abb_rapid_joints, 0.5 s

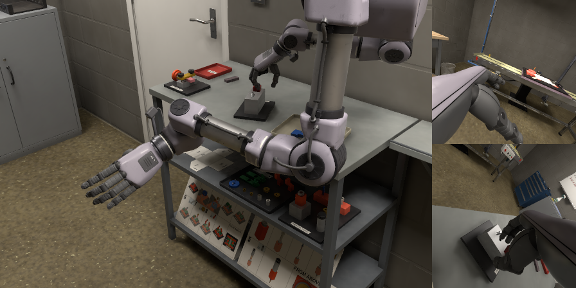R joints -14 28 111 24 -58 -19, 413 -397 119, 5 -24 -97, 91 41 -5, 38, tips 15 20 124, 23 72 125, 5 72 125, -12 42 60, -27 38 54. L joints -6 9 107 126 66 -47, 492 391 176, 82 27 -51, 24 -96 -12, 96, tips 15 12 123, 26 -105 124, 5 -106 125, -16 -106 122, -40 -102 103. Torso joints 647. Base. Camera -154 1020 734, 42 -76 -49, -89 -46 -4
T_ROB_R: MoveAbsJ [-14.1,27.7,110.9,24.1,-58.2,-19.0], vmax, fine, tool0;
T_ROB_R: g_MoveTo 37.6;
T_ROB_R: Set_thumb [14.5,19.8,124.1];
T_ROB_R: Set_index [22.8,72.4,125.2];
T_ROB_R: Set_middle [5.0,72.4,125.2];
T_ROB_R: Set_ring [-11.6,41.5,60.0];
T_ROB_R: Set_little [-27.3,38.2,54.4];
T_ROB_L: MoveAbsJ [-6.4,9.1,107.2,126.2,66.4,-47.3], vmax, fine, tool0;
T_ROB_L: g_MoveTo 96.0;
T_ROB_L: Set_thumb [15.0,12.0,123.1];
T_ROB_L: Set_index [25.9,-105.4,124.4];
T_ROB_L: Set_middle [5.0,-106.2,125.3];
T_ROB_L: Set_ring [-16.1,-106.4,121.7];
T_ROB_L: Set_little [-39.7,-102.0,103.2];
Set_torso [647.1];
Set_base [0.0,0.0,0.0];

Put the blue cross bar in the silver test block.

T_ROB_R: MoveAbsJ [-28.3,31.5,115.9,54.8,-55.3,-64.6], vmax, fine, tool0;
T_ROB_R: g_MoveTo 48.9;
T_ROB_R: Set_thumb [15.5,14.9,124.1];
T_ROB_R: Set_index [23.4,78.2,125.5];
T_ROB_R: Set_middle [5.0,79.1,125.2];
T_ROB_R: Set_ring [-11.5,40.2,65.8];
T_ROB_R: Set_little [-27.3,37.9,58.8];
T_ROB_L: MoveAbsJ [-6.3,9.0,107.1,126.1,66.4,-47.3], vmax, fine, tool0;
Set_base [0.2,0.0,0.0];
